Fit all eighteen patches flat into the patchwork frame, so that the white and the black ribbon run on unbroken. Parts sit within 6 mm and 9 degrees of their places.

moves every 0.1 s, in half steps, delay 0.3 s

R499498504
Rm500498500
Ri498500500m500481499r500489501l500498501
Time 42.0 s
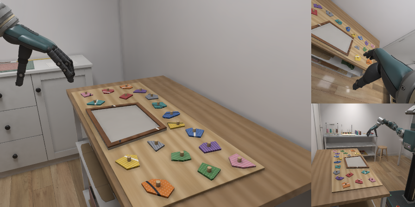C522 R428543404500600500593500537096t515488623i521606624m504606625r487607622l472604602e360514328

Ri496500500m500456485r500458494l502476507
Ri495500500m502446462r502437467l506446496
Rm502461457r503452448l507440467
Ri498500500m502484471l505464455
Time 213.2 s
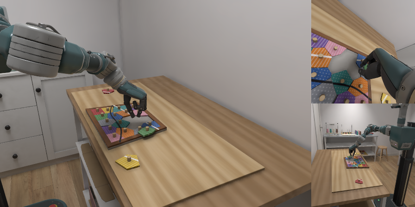C522 R481595463500600499598500521011t515528625i516566627m507544573r490541564l478540558e436522381

R497486501t500499500r500499501
R497478501t500501500l501499501
R497476501t500501500
R497478501
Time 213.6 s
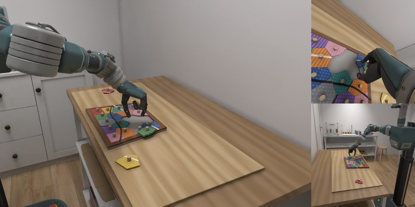C522 R481594463500600500598500521023t515521624i515572626m507544574r490541566l478540559e436522381

R497482501
R499488502
hold
hold
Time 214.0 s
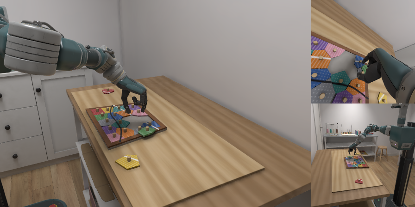C522 R481590463500600500598500521022t515521624i515572626m507544574r490540566l479539560e435521380

hold
R498498499500504500500
R500498496500510500500
R504500491500522500500
R510502487501532498500
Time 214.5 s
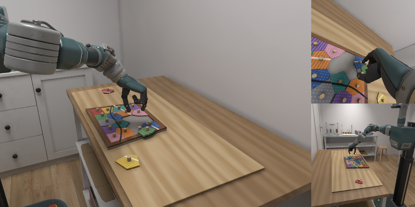C522 R481589463500600500598500521022t515521624i515572626m507544574r490540566l479539560e435521380

R515502482501544498500
R517502477498554499500
R521504472498564499500e528500530
R524504471500570500500e530498536
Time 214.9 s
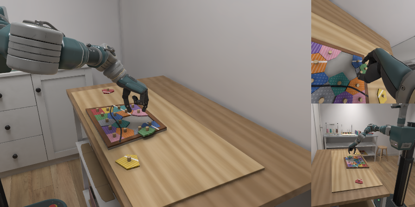C522 R482590461501600500600499504022t515521624i515572626m507544574r490540566l479539560e437521382

R524506471500570500500e527500532
R521510474500562500500e523506530
R514518478498550499500e522506530
R509520484498540499500e517510525
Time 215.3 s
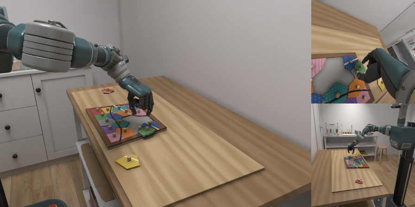C522 R487591455500600500592500461022t515521624i515572626m507544574r490540566l479539560e443521389

R506518492498526499500
R502516496500514500500
hold
hold
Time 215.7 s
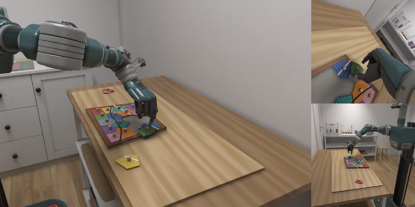C522 R490594451500600500576500434022t515521624i515572626m507544574r490540566l479539560e446522393

hold
hold
hold
R497502501t500505500i500493500
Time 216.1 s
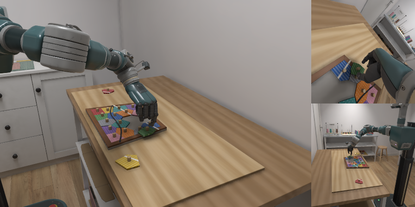C522 R491596451500600500571500430022t515522624i515572626m507544574r490540566l479539560e446524394

R498506499
R498512499501500503500t500504500i500493499
R499514497t500504500i501493499
R498516499t500504500
R498518499t499504500i500496500
R497516501t500504500i500497500
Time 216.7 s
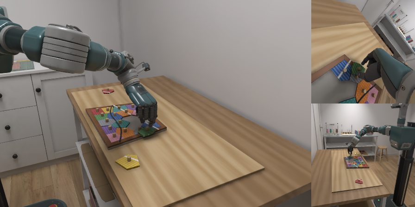C522 R491598450499600500571501430012t515527624i515564625m507544574r490540566l479539560e446524394

R497510501t500504500i500497500
Rt500505500i500496500
R497500501t500505500i500496500
Rt500501500i500499500
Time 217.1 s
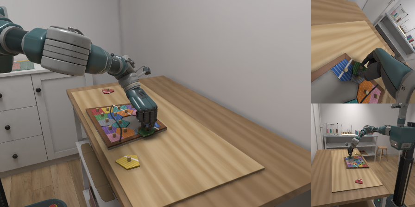C522 R491601450499600500571501430004t515532624i516559625m507544574r490540566l479539560e447526395

Rt500503499i500497499m500500499r500501498l500501498
Rm500500497l500500498
R497498501t501505499i501495499r500500497l500500498
R497492501m500500497r500500497l500500498
R497484503
R496470505500498500500t500505499l500501499
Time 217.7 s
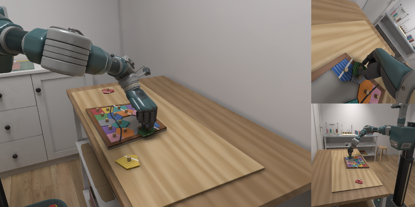C522 R491602450499600500571501430002t515534625i516558626m507544573r490541565l479539558e447526395

R489458510500494500500
R475454526500484500500
R462460544501474498500e502482501
R452484557499466497500
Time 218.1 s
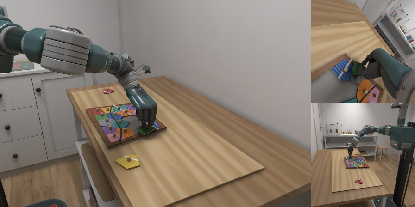C522 R491598451498600500572501431002t515534625i516557626m507544570r490541562l478540556e446524394

R451508559499466497500
R460532543499474497500
R476540524501484498500
R489534510
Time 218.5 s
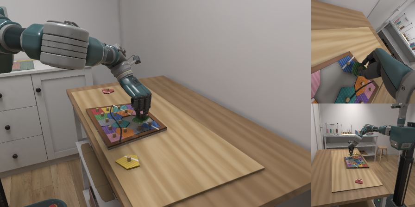C522 R483592459500600500583500445002t515534625i516557626m507544570r490541562l478540556e447523396

R494522504
R497510503
hold
hold
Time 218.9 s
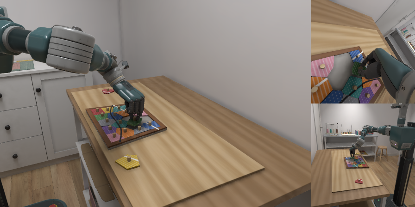C522 R479599464501600500589499453002t515534625i516557626m507544570r490541562l478540556e449526398

R498498499
hold
hold
hold
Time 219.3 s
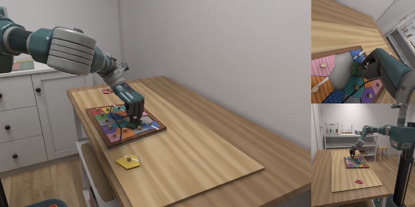C522 R479600464501600500588499453002t515534625i516557626m507544570r490541562l478540556e449526398

R497500501500502500500
R496502500499506497500
R496504500499508497500
R497506501
R497506501
R498506499
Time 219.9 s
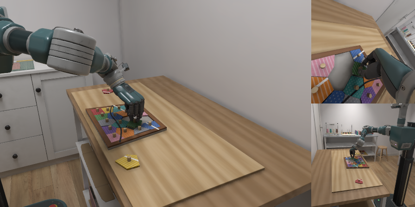C522 R479600464501600500588499452002t515534625i516557626m507544570r490541562l478540556e449526398

R498506499
R497506497
R497504497
R497504497
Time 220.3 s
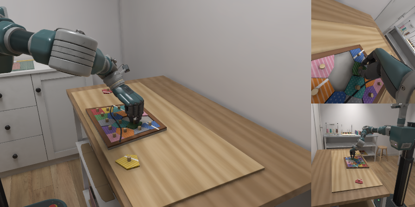C522 R479602464502600500587498450002t515534625i516557626m507544570r490541562l478540556e449527399

hold
hold
R497498501
Rt501505499
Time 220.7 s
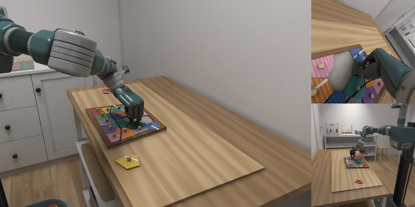C522 R479602463502600500587498450002t515534625i516557626m507544570r490541562l478540556e449527399

hold
R497500501
hold
hold
R498500499
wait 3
R497494501
R497490501
R497488501
R497488501
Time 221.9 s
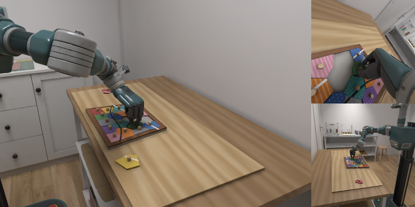C522 R479602463502600500587498450002t515534625i516557626m507544570r490541562l478540556e449527398

R497490501
hold
hold
hold
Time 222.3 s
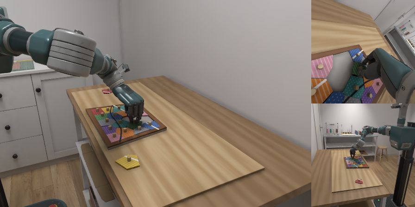C522 R479600463502600500587499450002t515534625i516557626m507544570r490541562l478540556e448527398

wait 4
R498500504503502503500
R498500505505502504500
R498500505505502504500
R497502503503500503500
R497504503
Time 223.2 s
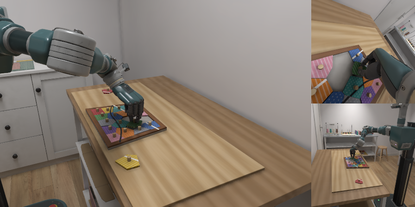C522 R479600463500600501586500449002t515534625i516557626m507544570r490541562l478540556e448527398

R497506501
R497508501
R499508497
R498506495
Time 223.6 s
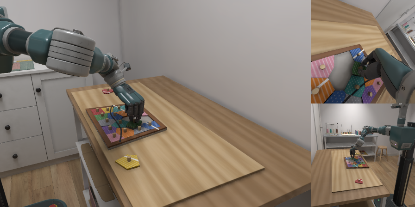C522 R479601464498600503586503449002t515534625i516557626m507544570r490541562l478540556e448527398

R498502495
R496502498
hold
R497500501
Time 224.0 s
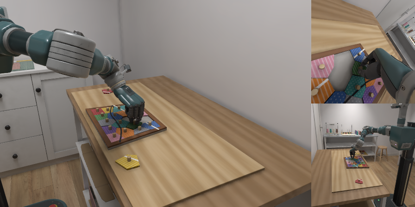C522 R479603463498600503586503449002t515534625i516557626m507544570r490541562l478540556e448527397

hold
hold
R497500501t501503499i500498499
Rt501500500i500499500
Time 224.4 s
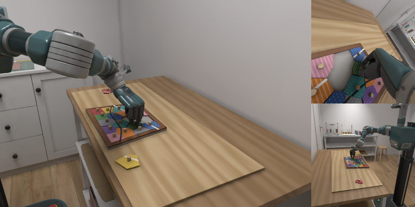C522 R479603463498600503586503449002t515534625i516557626m507544570r490541562l478540556e448528397

Rt500499500i500501500
Rt500498500i500502500
R497498501t500498500i500502500
R497494501t500497500i500503500
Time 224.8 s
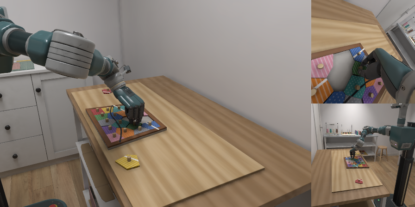C522 R479603463498600503586503449002t516534625i516558626m507544570r490541562l478540556e448528397

R497488501t500493500i499508500m500500502r500500502l500500501
R498482499t500489499i499513499l500500502
R499472497500502500500t499492499m500500502r500500502l501499503
R498462490500504500500i500506500m500500502r500500502
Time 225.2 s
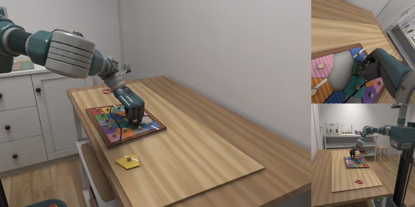C522 R479602463498600503586503449009t515529625i516562626m507544570r490541562l478540556e448527397

R498456471500510500500t500499500r500500502
R496456446500518500500m500500502
R496468417498526499500e460482444
R496480399498532499500e449486437
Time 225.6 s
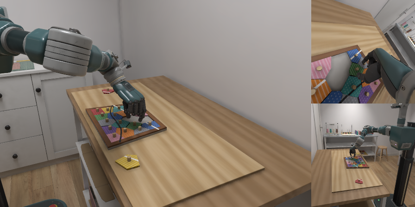C522 R479596461498600503585503447022t515521624i515573626m507544573r490540565l479539559e446525394

R498490385498538499500e440492433
R496496379498540499500e435496435
R495502381496538498500
R494506387496536500500
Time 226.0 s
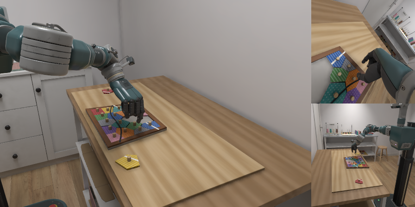C522 R479591441499600503571503430022t515521624i515573626m507544574r490540566l479539559e436522382

R496514403496532500500
R496520421497526501500
R497528444498518499500
R497532463498512499500
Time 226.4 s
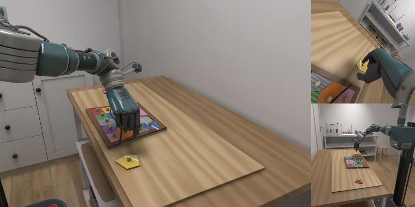C522 R478592421500600501554501416022t515521624i515573626m507544574r490540566l479539559e427522373

R497528483498506499500
R498518495
R497508501
R497502501
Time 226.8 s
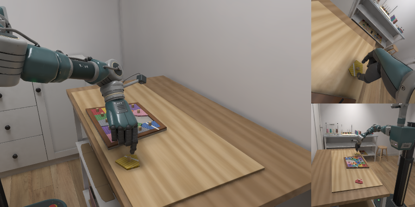C522 R478598410500600500543500410022t515521624i515573626m507544574r490540566l479539559e422522370

hold
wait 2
R498506499t500505500i500494500
R496514498503500499500
R495522498t500505500i500494500
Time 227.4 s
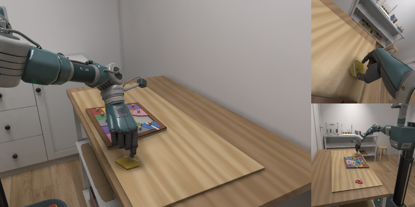C522 R478600410500600500543500410022t515521624i515573626m507544574r490540566l479539559e422523370

R495522498t500504500i500494500
R496518498t500504500i500494500
R497512501t500504500i500494500
Rt500504500i501494500
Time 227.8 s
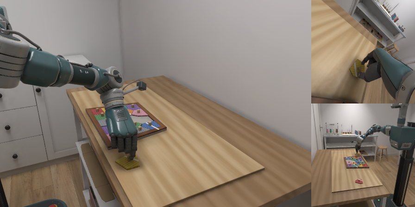C522 R478604409500600501543501410013t515527624i515565626m507544574r490540566l479539559e422523370

R497502503t500504500i501494500
Rt500505500i501493500
Rt499505500i500493500
Rt500502499i500495498
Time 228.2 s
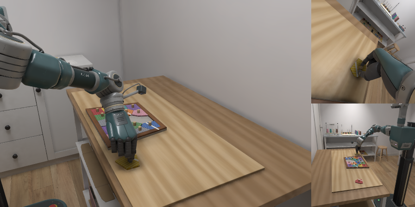C522 R478605409500600501543501410004t515532625i516558626m507544574r490540566l479539559e423523370

Rt500503498i501494497m500500498r500500498l500500499
Ri501497498m500500497r500500497l500500498
R497498501i500499499m500500497l500500498
R497492501t501506499i500500499m500500497r500500498l500501498
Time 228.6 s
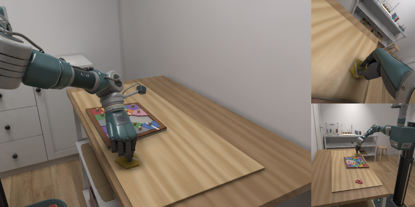C522 R478605409500600501543501410003t515531625i516553626m507544574r490540565l479539559e423523370

R499482502
R500468504501496498500
R499456511500490500500
R502450525500474500500
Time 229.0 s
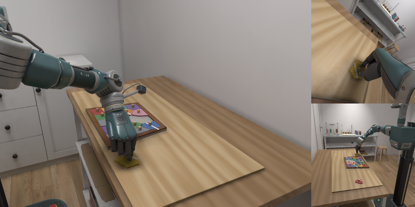C522 R478605409500600501543501410003t515530625i516553626m507544570r490540562l479540557e423523370

R503450541500458500500
R506460553500440500500
R506470560500428500500
R505482566500420500500
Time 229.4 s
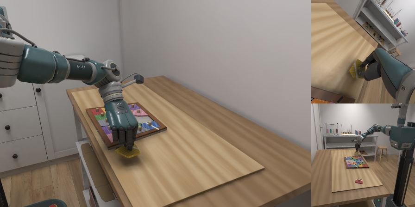C522 R478595414500600501557501418003t515530625i516553626m507544569r490540562l479540556e420522368

R505488571501418498500
R507494571501416498500
R507498571501416498500
R507500571500416500500
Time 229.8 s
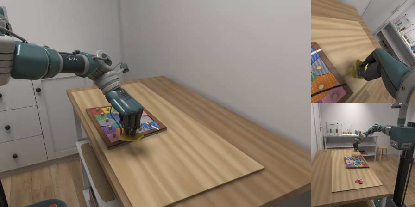C522 R480591426499600501591501458003t515530625i516553626m507544569r490540562l479540556e417521367

R507500571502416501500
R507500571502416501500
R507498571503416499500
R507500571503416499500
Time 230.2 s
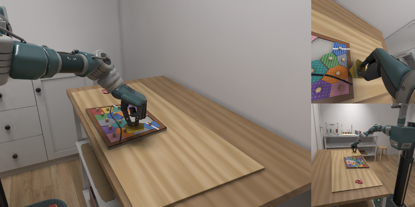C522 R482591440499600500599501515003t515530625i516553626m507544569r490540562l479540556e418521367

R510500570500416500500
R509500572500416500500
R509500572501416498500
R506504569503418499500e563492551
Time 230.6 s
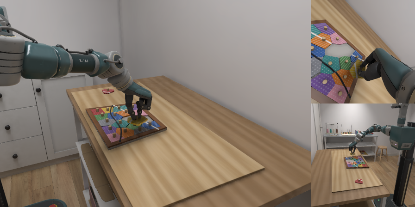C522 R484591454499600500574501567003t515530625i516553626m507544569r490540562l479540556e424523371

R506508564500422500500e565492560
R507510558501430498500e559498560
R501520551502440501500
R500526538502454501500
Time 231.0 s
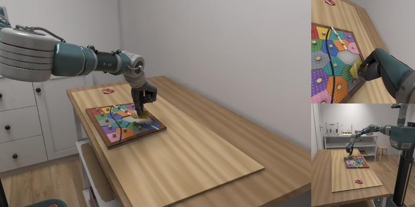C522 R486592467500600500533500594003t515530625i516553626m507544569r490540562l479540556e432523378

R498530528500466500500
R497528516501480498500
R497520507
R497510501
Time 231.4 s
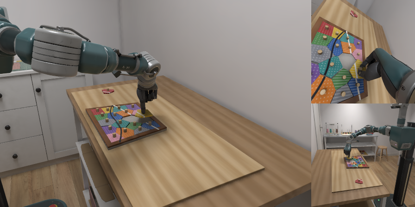C522 R487596476499600500496500600003t515530625i516553626m507544569r490540562l479540556e443524389

hold
hold
hold
hold
